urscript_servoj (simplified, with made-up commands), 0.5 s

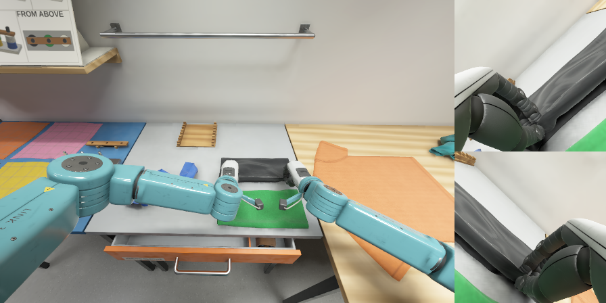R joints 38 46 -55 115 -6 -61 70, 553 -211 783, 38 0 -93, 93 -1 38, 0, tips 16 42 123, 20 55 125, 4 53 124. L joints 80 10 -107 95 7 -82 106, 555 -13 783, 37 -1 -93, -93 1 -37, 0, tips 15 -42 123, 22 -55 125, 4 -55 124. Torso joints 236. Base. Head 0 45. Camera 179 0 1292, 71 0 -71, 0 -100 0
right: servoj([0.6599, 0.8031, -0.9613, 2.0003, -0.1058, -1.0674, 1.2208])
right: rq_move(255)
right: set_thumb([0.016, 0.042, 0.123])
right: set_index([0.020, 0.055, 0.125])
right: set_middle([0.004, 0.053, 0.124])
left: servoj([1.4037, 0.1810, -1.8656, 1.6653, 0.1286, -1.4256, 1.8454])
left: rq_move(255)
left: set_thumb([0.015, -0.042, 0.123])
left: set_index([0.022, -0.055, 0.125])
left: set_middle([0.004, -0.055, 0.124])
set_torso([0.236])
set_base([0.000, 0.000, 0.0000])
set_head([0.0010, 0.7846])

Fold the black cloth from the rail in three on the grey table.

right: servoj([0.6961, 0.8010, -0.9612, 2.0140, -0.0154, -1.1279, 1.1741])
right: rq_move(213)
right: set_thumb([0.015, 0.029, 0.125])
right: set_index([0.021, 0.065, 0.126])
right: set_middle([0.004, 0.064, 0.126])
left: servoj([1.4159, 0.1864, -1.8446, 1.6729, 0.1852, -1.4219, 1.8110])
left: rq_move(209)
left: set_thumb([0.015, -0.028, 0.125])
left: set_index([0.021, -0.064, 0.126])
left: set_middle([0.004, -0.064, 0.125])
set_head([0.0026, 0.7840])
